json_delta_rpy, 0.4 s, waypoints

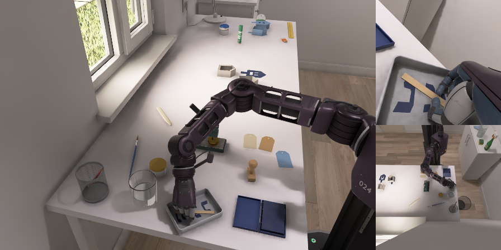R 510 -268 4, -10 6 -99, 53 85 0, 1, tips 15 29 91, 16 47 91, 6 38 54, -8 36 48, -18 35 44. Camera 788 198 737, -40 -69 -60, -87 50 -1

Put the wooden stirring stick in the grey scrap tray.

{"arm": {"position": {"x": 0.1, "y": 0.0, "z": 0.0}, "grip": 0.11, "thumb": {"thumb_x": 0.0, "thumb_y": -5.0, "thumb_z": -0.1}, "index": {"index_x": -0.9, "index_y": 6.4, "index_z": 0.0}, "middle": {"middle_x": 0.0, "middle_y": -0.5, "middle_z": 4.5}, "ring": {"ring_x": 0.0, "ring_y": 0.0, "ring_z": 2.0}, "little": {"little_x": 0.4, "little_y": -0.4, "little_z": 0.3}}}
